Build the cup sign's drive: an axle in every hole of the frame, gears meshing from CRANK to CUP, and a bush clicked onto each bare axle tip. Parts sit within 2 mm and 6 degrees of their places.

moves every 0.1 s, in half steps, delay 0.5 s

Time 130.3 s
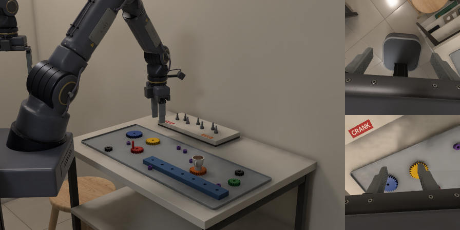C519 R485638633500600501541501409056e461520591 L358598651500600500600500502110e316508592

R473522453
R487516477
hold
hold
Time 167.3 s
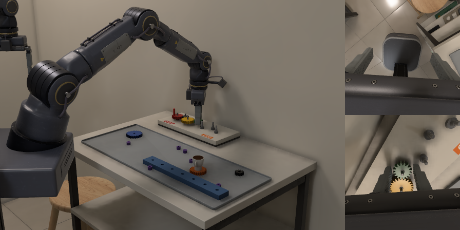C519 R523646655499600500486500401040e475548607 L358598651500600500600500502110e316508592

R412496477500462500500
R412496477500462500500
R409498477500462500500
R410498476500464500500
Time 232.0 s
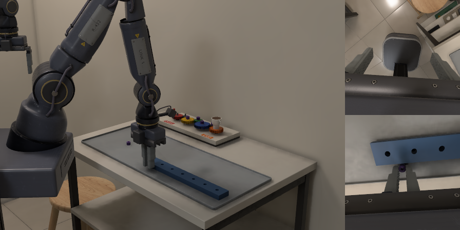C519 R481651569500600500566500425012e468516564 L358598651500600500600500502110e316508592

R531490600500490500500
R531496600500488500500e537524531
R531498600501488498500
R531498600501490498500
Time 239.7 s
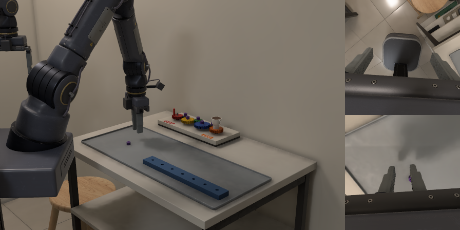C519 R470646630500600500544500410027e459518590 L358598651500600500600500502110e316508592

hold
R475494470
R450490443
R440494430
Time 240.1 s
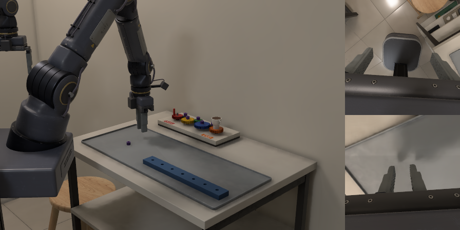C519 R472646632500600500544500410027e460521593 L358598650500600500600500502110e316508592

R451504442
R471506465
hold
R497498498
hold
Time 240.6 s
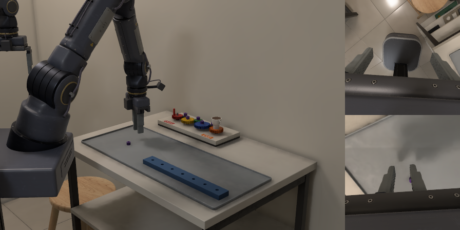C519 R466645625500600500544500410027e457516589 L358598651500600500600500502110e316508592

R498502499
R500518497
R500532497
R498534499
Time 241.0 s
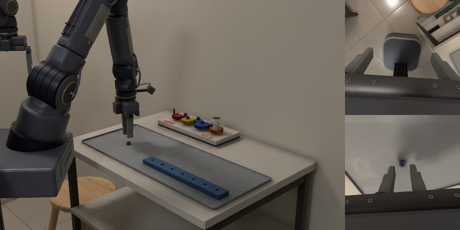C519 R461646619500600500544500410027e456515588 L358598651500600500600500502110e316508592

R498526499
R500514497
Re509506502
hold
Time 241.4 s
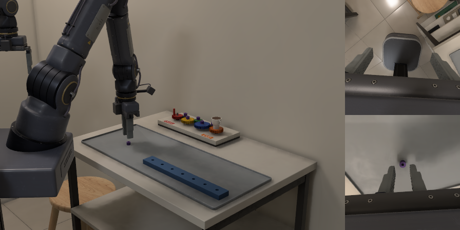C519 R461648619500600500544500410027e456516590 L358598650500600500600500502110e316508592

R498498499
hold
R498498499500500500473
hold
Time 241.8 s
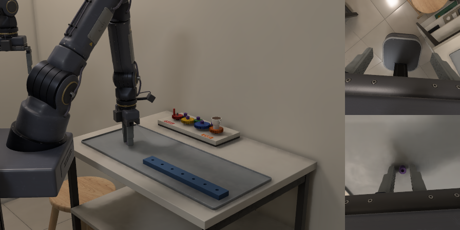C519 R461654619500600500545500410027e457520595 L358598651500600500600500502110e316508592

hold
hold
hold
hold
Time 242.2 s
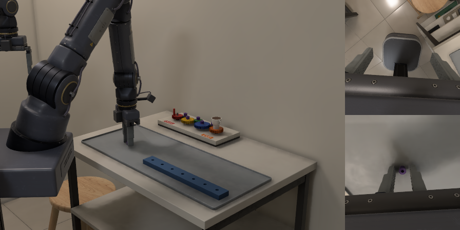C519 R461654619500600500544500410027e458520595 L358598651500600500600500502110e316508592

R498496499
R498484499
R498470499
R502444501500506500500
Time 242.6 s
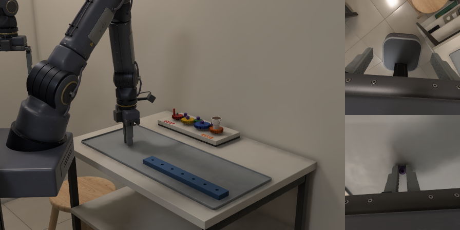C519 R461654619500600500544500410013e458520595 L358598651500600500600500502110e316508592

R508426509500514500500
R523418528500516500500
R541428545500516500500
R556452561500516500500
R567474573500518500500
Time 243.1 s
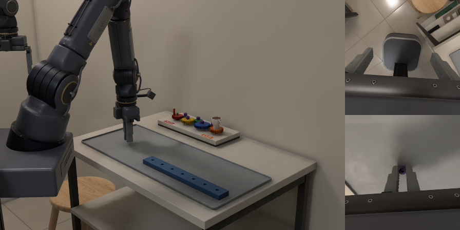C519 R461650619500600500544500410013e458518592 L358598651500600500600500502110e316508592

R572490577500518500500
R572496577500516500500
R571498578501516498500
R571500578501516498500
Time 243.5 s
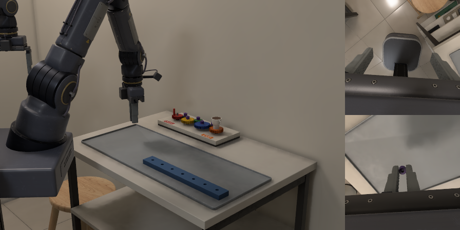C519 R468634627500600500533500406013e455512582 L357598650500600500600500502110e316508592

R571500578501516498500
R572500577501518498500
R567504573501518498500
R561510565501516498500
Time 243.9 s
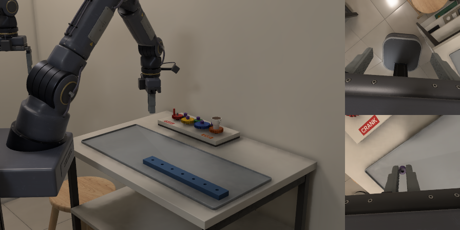C519 R485632645499600500520500402013e460520593 L358598651500600500600500502110e316508592

R546520548501514498500
R528524529501512498500
R512516514
hold
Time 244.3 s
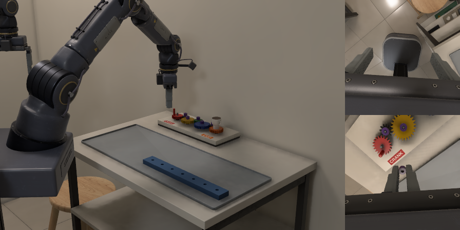C519 R498633659499600499509500400013e464529602 L358598651500600500600500502110e316508592

R498498499
hold
hold
hold
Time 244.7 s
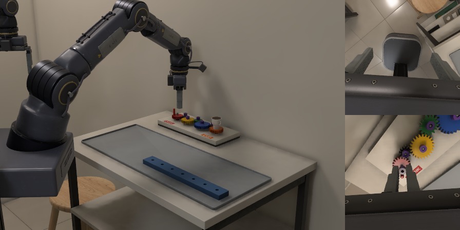C519 R506637669500600499499499400013e467542610 L358598651500600500600500502110e316508592

hold
R497496498
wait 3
R491504498
R484510498
